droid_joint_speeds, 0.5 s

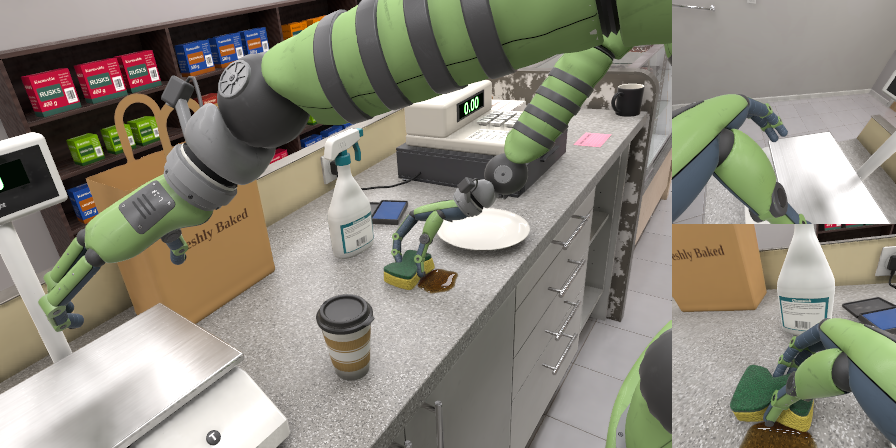R joints -20 34 2 123 2 -20 23, 582 75 23, 3 60 -80, 100 2 6, 37, tips 16 16 146, 24 66 144, 6 68 145. L joints 41 -13 15 109 -59 37 111, 502 609 301, 60 5 -80, 8 -100 0, 106, tips 15 19 143, 23 -102 144, 6 -101 144. Torso joints 429. Camera 6 724 558, 70 -57 -44, -67 -73 -13

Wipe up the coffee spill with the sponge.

[-0.10, -0.10, -0.02, 0.25, 0.10, -0.15, -0.02, 0.82, 0.000, 0.000, 0.000, 0.000, 0.000, 0.000, 0.000, 0.000, 0.000, 0.00, 0.00, 0.00, 0.00, 0.00, 0.00, 0.00, 0.10, 0.000, 0.000, 0.000, 0.000, 0.000, 0.000, 0.000, 0.000, 0.000, 0.000]
